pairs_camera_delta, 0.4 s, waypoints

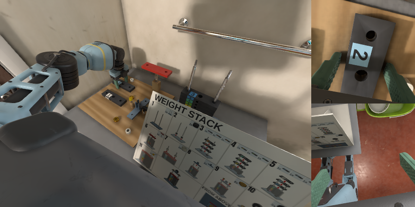R 341 138 74, -1 67 74, 89 34 -30, 110. L -221 -131 778, -6 63 77, 57 -61 55, 68. Base. Head 27 48. Camera 515, 0 -67 -74

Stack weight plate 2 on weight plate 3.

R: position x=+0 y=+0 z=+0 | L: position x=+0 y=-1 z=+0 grip=-37 | base forward=+0 left=+0 turn_left=+0.0 | head pan=+0.0 tilt=-0.1
